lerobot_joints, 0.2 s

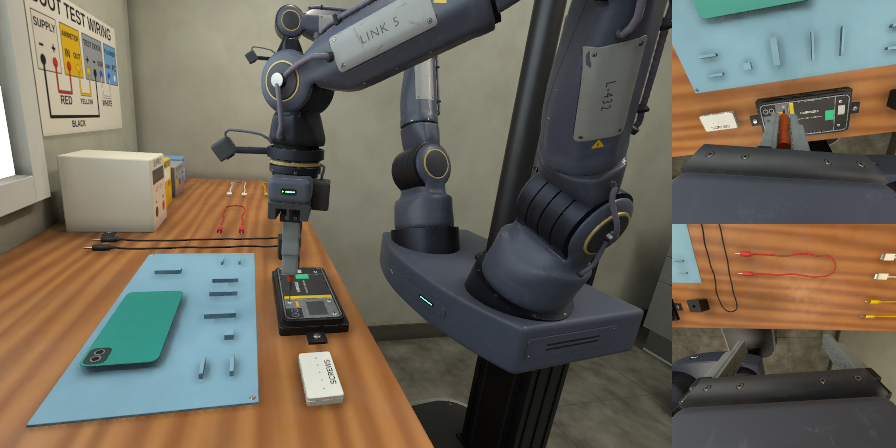R joints -5 -1 -13 91 -20 88 -8, 362 -361 1070, 0 0 -100, 0 -100 0, 110. L joints 4 31 29 101 -37 65 -157, 447 123 899, 0 0 -100, -33 -94 0, 14. Torso joints 437. Camera 550 571 1085, -33 -90 -27, -94 32 7
{"right_j1.pos": -5.1, "right_j2.pos": -1.4, "right_j3.pos": -13.1, "right_j4.pos": 90.8, "right_j5.pos": -20.2, "right_j6.pos": 87.9, "right_j7.pos": -7.8, "right_grip.pos": 100, "left_j1.pos": 4.5, "left_j2.pos": 31.3, "left_j3.pos": 29.0, "left_j4.pos": 100.8, "left_j5.pos": -37.1, "left_j6.pos": 64.7, "left_j7.pos": -157.2, "left_grip.pos": 12, "t1.pos": 437.2}

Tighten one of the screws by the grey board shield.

{"right_j1.pos": -5.1, "right_j2.pos": -1.4, "right_j3.pos": -13.1, "right_j4.pos": 90.8, "right_j5.pos": -20.2, "right_j6.pos": 87.9, "right_j7.pos": -7.8, "right_grip.pos": 100, "left_j1.pos": 1.8, "left_j2.pos": 30.3, "left_j3.pos": 25.3, "left_j4.pos": 100.7, "left_j5.pos": -35.0, "left_j6.pos": 64.0, "left_j7.pos": -140.5, "left_grip.pos": 0, "t1.pos": 437.2}
